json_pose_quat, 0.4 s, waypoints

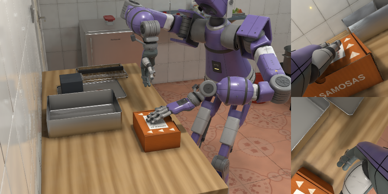R 511 -74 184, 39 55 -74, -41 -62 -67, 70, tips 15 4 124, 23 89 126, 7 89 125, -10 40 66. L 559 69 36, 20 -22 -96, -83 48 -28, 31, tips 55 -104 75, 27 -144 96, 4 -155 101, -18 -145 97. Base. Camera 1574 793 752, -69 -58 -43, -64 77 0
{"right": {"position": [0.511, -0.074, 0.184], "rotation": [0.340, -0.894, 0.270, -0.113], "gripper": 0.070, "thumb": [0.015, 0.004, 0.124], "index": [0.023, 0.089, 0.126], "middle": [0.007, 0.089, 0.125], "ring": [-0.010, 0.040, 0.066]}, "left": {"position": [0.559, 0.069, 0.036], "rotation": [0.031, -0.487, 0.860, -0.147], "gripper": 0.031, "thumb": [0.055, -0.104, 0.075], "index": [0.027, -0.144, 0.096], "middle": [0.004, -0.155, 0.101], "ring": [-0.018, -0.145, 0.097]}, "base": [0.000, 0.000, 0.000]}

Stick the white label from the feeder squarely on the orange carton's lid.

{"right": {"middle": [0.006, 0.089, 0.125], "ring": [-0.010, 0.040, 0.065]}, "left": {"position": [0.538, 0.084, 0.030], "rotation": [0.029, -0.487, 0.861, -0.144], "gripper": 0.030, "thumb": [0.055, -0.104, 0.074], "index": [0.027, -0.144, 0.097], "middle": [0.004, -0.153, 0.103]}}
